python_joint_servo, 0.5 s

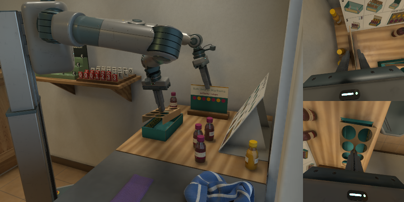R joints 82 42 -109 124 -124 67 47, 519 -158 116, 22 11 -97, -69 72 -8, 2. L joints 85 -5 -104 35 100 -60 -5, 827 -79 176, 22 -22 -95, -70 -71 0, 32. Torso joints 770. Base. Camera 108 -1287 561, 29 90 -32, 95 -31 -4
right.servo_j([1.427, 0.729, -1.906, 2.171, -2.158, 1.173, 0.822])
right.gripper.move(0.002)
left.servo_j([1.483, -0.095, -1.812, 0.611, 1.739, -1.047, -0.086])
left.gripper.move(0.032)
torso.move(0.770)
base.move(0.000, 0.000, 0.000)

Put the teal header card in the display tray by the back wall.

right.servo_j([1.358, 0.780, -1.905, 2.159, -2.250, 1.043, 0.828])
right.gripper.move(0.000)
left.servo_j([1.443, -0.124, -1.803, 0.539, 1.728, -1.037, -0.118])
left.gripper.move(0.001)
